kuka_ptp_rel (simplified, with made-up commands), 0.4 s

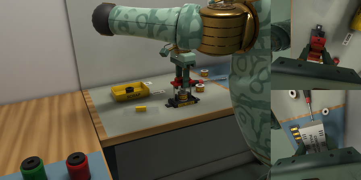R joints 118 31 -96 88 -112 113 -70, 545 -149 1019, -1 1 -100, 100 0 -1, 54. L joints 111 45 -107 129 116 -94 21, 396 170 887, 0 1 -100, 100 0 0, 40. Torso joints 249. Base. Camera -384 592 1220, 89 -26 -37, -32 -95 -8

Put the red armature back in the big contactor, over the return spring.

R: GRIP(43.5)
L: PTP_REL {A1 -1.33, A2 -0.18, A3 -0.35, A4 -0.27, A5 -1.77, A6 0.61, A7 -0.06}
L: GRIP(34.7)
